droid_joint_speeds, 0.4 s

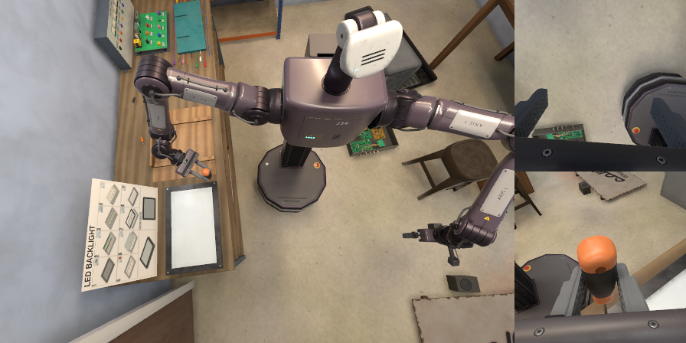R joints 2 118 -86 103 42 63 -125, 216 -443 957, 32 78 -54, 93 -38 1, 32. L joints -49 121 14 95 -49 16 119, 438 457 896, 0 0 -100, 0 -100 0, 110. Torso joints 763. Base. Camera 485 -183 1903, -29 -4 -96, -4 100 -3

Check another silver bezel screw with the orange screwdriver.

[0.29, 0.05, -0.47, 0.22, 0.28, -0.43, 0.31, 1.00, 0.00, 0.00, 0.00, 0.00, 0.00, 0.00, 0.00, 0.00, -0.001, 0.000, 0.000, 0.000]
